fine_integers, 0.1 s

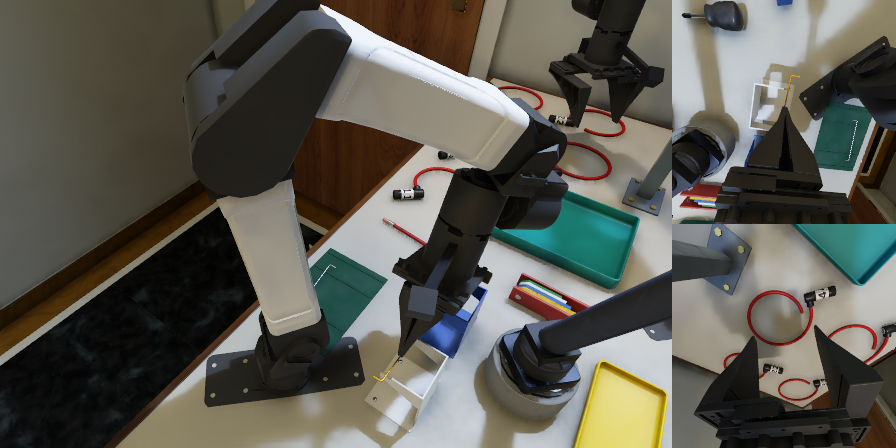R 398 -297 915, -6 -1 -100, -2 100 -1, 75. L 18 164 897, -26 27 -93, 71 70 0, 0. Camera -213 281 1331, 70 -12 -70, -15 -99 1
39817,-29706,91546,333,-30794,188,7500,1815,16354,89682,-10764,-25609,-2100,8

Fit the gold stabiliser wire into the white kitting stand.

39816,-29697,91545,337,-30794,188,7500,1621,16501,89439,-10759,-25903,-2028,0
